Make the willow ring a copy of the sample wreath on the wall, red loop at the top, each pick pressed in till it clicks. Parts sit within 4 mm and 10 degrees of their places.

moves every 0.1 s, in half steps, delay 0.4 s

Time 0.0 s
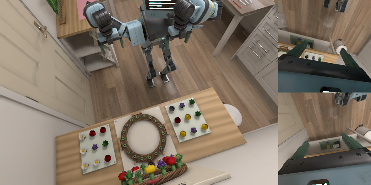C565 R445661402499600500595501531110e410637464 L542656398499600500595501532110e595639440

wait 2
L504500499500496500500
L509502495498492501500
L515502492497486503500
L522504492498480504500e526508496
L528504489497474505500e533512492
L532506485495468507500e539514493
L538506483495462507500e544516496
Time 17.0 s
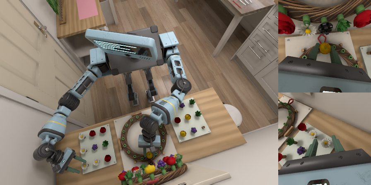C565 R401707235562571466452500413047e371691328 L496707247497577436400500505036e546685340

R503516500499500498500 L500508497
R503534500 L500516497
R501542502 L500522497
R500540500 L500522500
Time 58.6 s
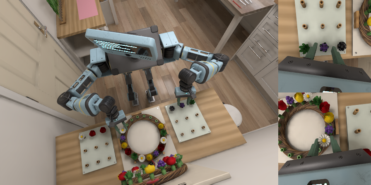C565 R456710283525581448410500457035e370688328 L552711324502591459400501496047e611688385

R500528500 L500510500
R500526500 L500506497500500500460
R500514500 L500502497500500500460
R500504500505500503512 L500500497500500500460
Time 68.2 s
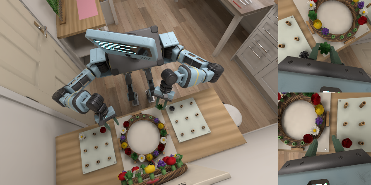C565 R441704289526587459414501448047e360687335 L511703316477582447408500539035e593684362

R455516491493470495500 L398524459
R469518495495476497500 L430530460
R485516498496484498500 L464530468
R497508500499490498500 L489518481
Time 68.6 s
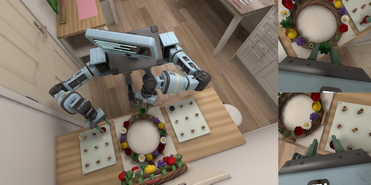C565 R430706287539584463429501430047e349691346 L485703310477582447408500539035e570680347

hold
R500500500
hold
R500504500
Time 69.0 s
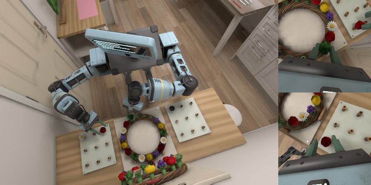C565 R423709286547582467443500418047e345693352 L468709302477582447408500539035e554682342

R500514500 L502506499
R498524501 L501514502
R498530501 L501520502
R500532500 L500524500
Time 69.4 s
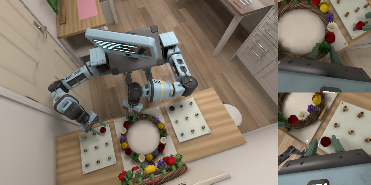C565 R423709286548582468444500417047e344693352 L468709301477582447408500539035e554682342

R500526500500500503500 L500530500
R500518500 L500534500e502512499
R500510500e498500501 L501530502
R499506498500502500460e498496501 L501526502
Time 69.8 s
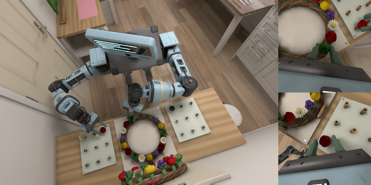C565 R422715286548582468444500417047e344694354 L468712301477581447408499539035e555684342

R500500497500502500460e498498501 L501516502
R502500499502500499460e500502500 L501504502506500498513
R502498499500498500490e500500500 L500502500
R500500500500500500490e500500500
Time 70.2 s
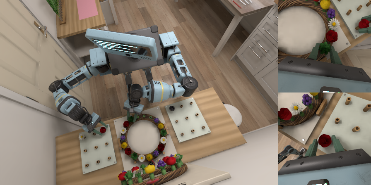C565 R422718286547582468444499417047e343695354 L468714301476580445408499539035e556685342

R500500500500500500490e500498500 L500500500
R500500500
hold
hold
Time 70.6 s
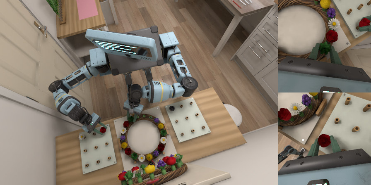C565 R422718286547582468444500417035e343695354 L468714301477581446408499539035e555684342

hold
R500484500 L504490507
R503464500 L507476518
R515436505 L516454531
R533418511 L528442542
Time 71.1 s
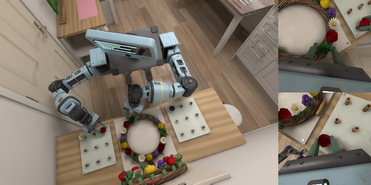C565 R422718286547582468444500417035e343695354 L468714301477581447408499539048e555684342

R565432520 L551452546
R594458529 L574472545502504499500
R610482534e554480443 L588488537502506499500
R614494536 L593498533502506499500
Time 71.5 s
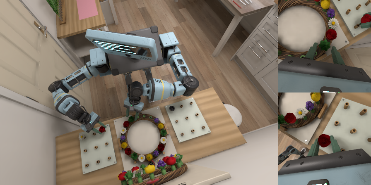C565 R424710286547582468444500417035e345693352 L470709304477581447408499539048e557682343

R612498537499500498500 L593504528503508500500
R611500536 L593506522501508502500e594522556
R612500535 L597508517500508500500e591520564
R614500536 L599508510502508499500
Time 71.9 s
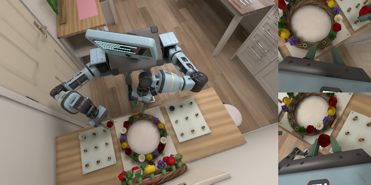C565 R442700292547582468444500417035e354689340 L484702314476581447409500541048e570679348

R612502537 L597510505502508499500
R611504533 L595512499500508500500
R605522523e593490469 L594516495500508500500
R594540511e584502477 L590518493500506500500
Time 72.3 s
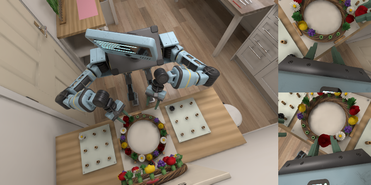C565 R466700299547582467444500417035e370686328 L504703319473581449411500546048e590684359

R567544497 L564522494500504500500
R536536490 L537522497500504500500
R512520492 L514514498
hold
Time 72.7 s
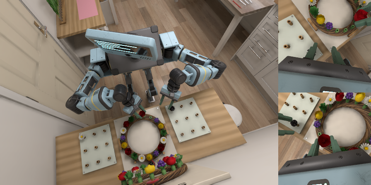C565 R490702306547582467444500417035e391683319 L525705319470582451414500552048e606690375

R500502500
hold
L500500500
hold
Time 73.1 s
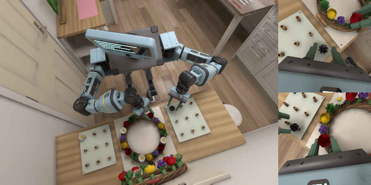C565 R500709305548582467444500417035e400686317 L535709319469582452416500554048e611694384

R498504501 L500506500
R497510500 L500518500
R499516498 L500530500
R500520500 L500534500
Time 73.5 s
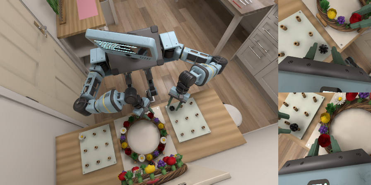C565 R500709305548582467444500417035e400686317 L535709319469582451416500554048e611694384

R500526500 L500528500
R500534500 L500522500
R500530500 L500514500
L500508500
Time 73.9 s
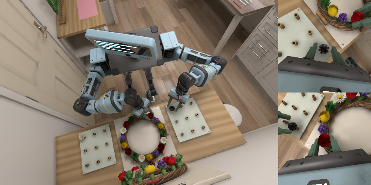C565 R499712305548582467444500417035e399687317 L535714318469582451416500554048e611695385

R498520501 L502504499500500500460
R498506501 L500500497500500500460
R500500500504500505512 L499500498500500500462
hold
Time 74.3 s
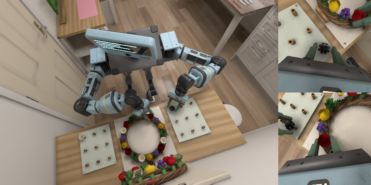C565 R499715305549580466444499417035e398690317 L535718319469582451416500554048e612697386

R500496500
hold
hold
R500500500
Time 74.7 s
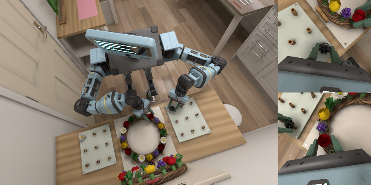C565 R499715305547582467444499417047e399689317 L535718319469582451416500554036e612698386

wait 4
R490484506 L500488500
R476468513 L500476500e500482497
R452448518e457468511 L496456498
R425438518501498502500 L487442498
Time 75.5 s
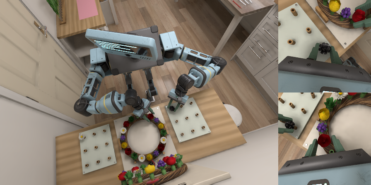C565 R499714305547582467444499417047e399689317 L535718319469582451416500554036e612698386

R396452503503494503500 L465444496
R378482487504492505500 L444458493
R368498477502490506500 L430476490
R367502475504490507500 L426488488
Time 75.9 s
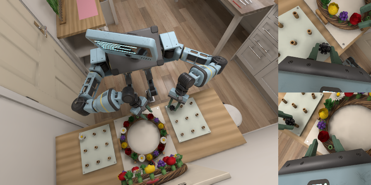C565 R494708307547582467444499417047e394686318 L535713318469582451416500554036e612694385

R369504471504490507500e399516567 L424496489
R369504468504490507500e412510569 L424498489
R371504464502492506500e424510569 L423500490
R374508459505492506500 L423500490
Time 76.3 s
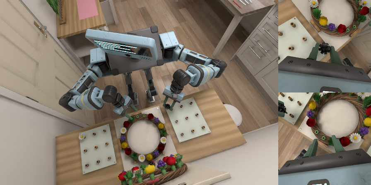C565 R469702306547583471448499414047e373686327 L524703317469582451416500554036e605689374

R376508452504492507500 L424500489
R377510448502490506500 L424502489
R378512445502490506500 L426504488e437484462
R379512444502490509500 L426506485
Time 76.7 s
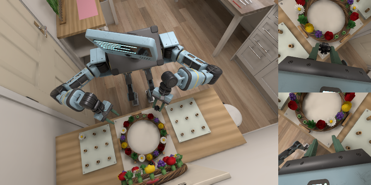C565 R441702299545586476454499411047e354689341 L508703315469582452416500554036e593687361

R382514441502492509500 L433516478
R390516444501492507500e500496500 L442528473
R416520459502494506500 L461528473
R448520474501496504500 L479520482498502501500
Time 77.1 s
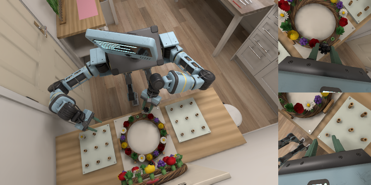C565 R414705289543588482461500408047e346691350 L491703312469582452416500554036e579684352

R478514487 L492512491
R495504497500498503500
hold
hold
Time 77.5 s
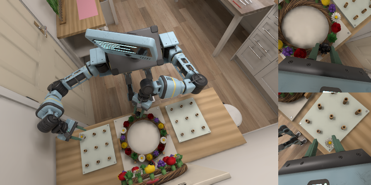C565 R392708278540591486467501406047e345691351 L479708307469582452416500554036e568685346

R502514499498502501500 L500506500
R500526500 L500512500
R498534501500500503500 L500518500
R500532500 L500522500
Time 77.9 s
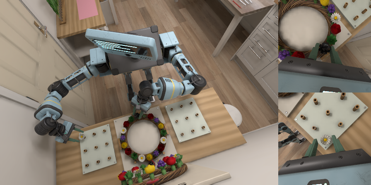C565 R389709277539591487468500405047e346691350 L478709306468581452416500555036e568686346

R500526500500500500500 L500530500
R500518500 L500534500
L501528502
R502504499500500500460 L501526502
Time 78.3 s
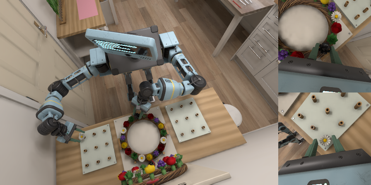C565 R389714277538592487468499405047e345693352 L478712306468581452416500555036e568687346

R500502497500500500460 L501514502
R500502497500500500460 L500504500507500496512
R499502498 L500500500506500498500
hold
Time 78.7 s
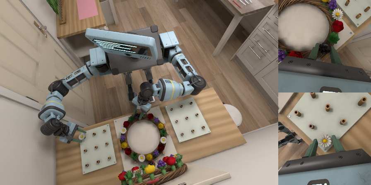C565 R389718277538592486468499405047e344694353 L478714306467580449416500555036e569689346

hold
hold
hold
R500484500 L504490505
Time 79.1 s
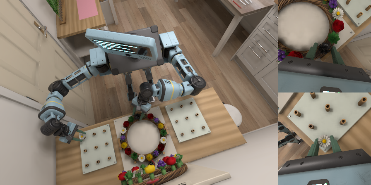C565 R389718277538591486468499405036e344694353 L478715306468581451416500555048e568689346

R503462500 L509480513
R518432503 L515462524
R538416507 L523450530
R570432513 L542450524
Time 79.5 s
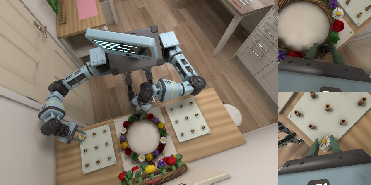C565 R389718277538592487468500405036e344694353 L478714306468582452416499555048e568689346

R599460520e525484470 L559462512
R618484522e529488467 L571474499
R622494524e534492463 L576484492
R620500525e538496461 L577492488e560506538
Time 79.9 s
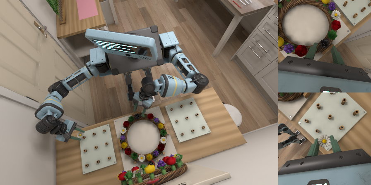C565 R394703278538591486467499405036e347691349 L482705311468581452416500555048e571685347

R619500524e545494458 L577494488e558502542
R619498524 L578492485
R619502524502500499500 L578496485
R619500524 L578494485
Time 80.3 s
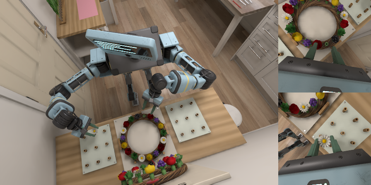C565 R419700283537592486467499405036e353688342 L497701311468582452416499555048e582684353

R619500524 L578494485
R620500525 L579494487
R619500524e582480463 L580492486
R617502525 L578494485
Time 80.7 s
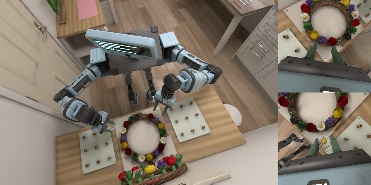C565 R445700287538592487467500406036e365687332 L514699308468581452416500555048e594686362

R613508532 L578494485
R590526551 L578494485
R562542568 L573496487
R533542562 L554498492
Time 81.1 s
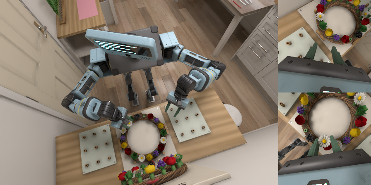C565 R470700292538592487467500406036e381684323 L531698305468582452416500555048e602688371

R513532545 L534500494
R501516523 L517500496
R498506507
hold
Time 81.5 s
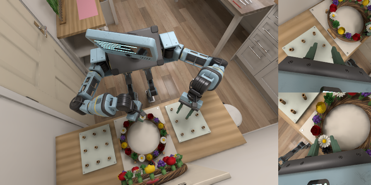C565 R488706304538591486467499406036e395684318 L547697302468582452416500555048e608690378

L500500500
hold
R500506500
R499514498
R499520498
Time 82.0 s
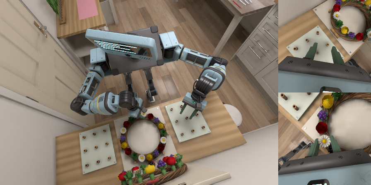C565 R489709308538591486467500406036e395686318 L551697302468582452416500555048e609690380

R500522500
R501530502
R501534502
R498528501
R498526501
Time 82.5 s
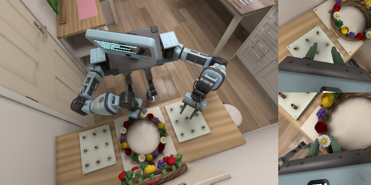C565 R489712308538591486467500406036e395687318 L551697302468582452416500555048e609690380

R498516501
R498504501502500506511
R498502501
R500496500
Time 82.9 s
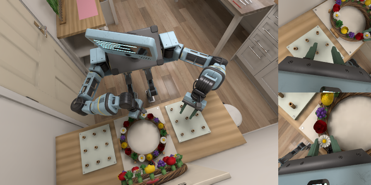C565 R489715308540590485467499406036e394689318 L550696302468582452416500555048e609690380

hold
hold
hold
R494486502
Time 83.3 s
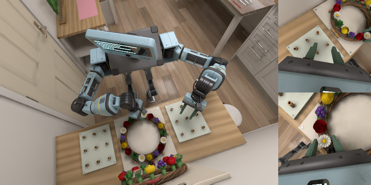C565 R489715308538591486467499406047e394689318 L551697302468582452416500555048e609690380

R486470505
R473444508e482468507
R458428510e471458512
R438426511 Le502492506
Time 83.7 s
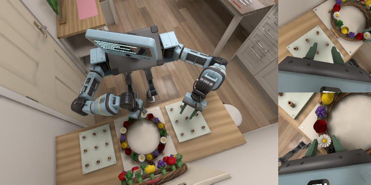C565 R488715308538592486467499406047e395688318 L551697302468582452416500555048e609690380

R421438510
R410450509
R412462508
R430472505
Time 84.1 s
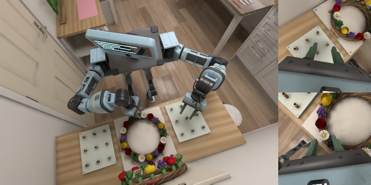C565 R483704310538591486467499406047e391683320 L551697302468582452416500555048e609690380

R453482504
R479492503
R493498501
hold
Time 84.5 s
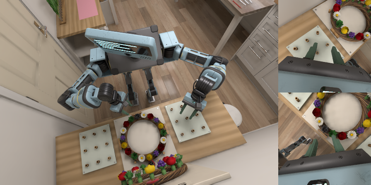C565 R465692312538591486467499406047e376679326 L550697302468582452416500555048e609689381

hold
hold
hold
hold
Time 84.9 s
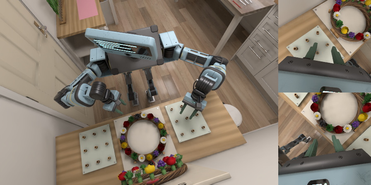C565 R458690313538591486467499406047e372679328 L550697302468582452416500555048e609689381

hold
hold
hold
hold
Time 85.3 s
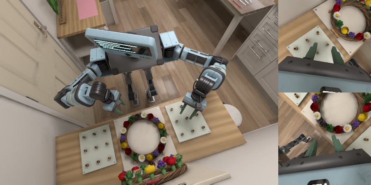C565 R458690313538592486467499406047e372679328 L550697302468582452416500555048e609689381

hold
hold
hold
hold
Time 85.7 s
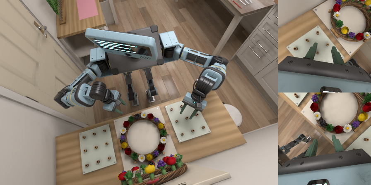C565 R458690312538592486467499406047e372679328 L550697302468582452416500555048e609689381

done
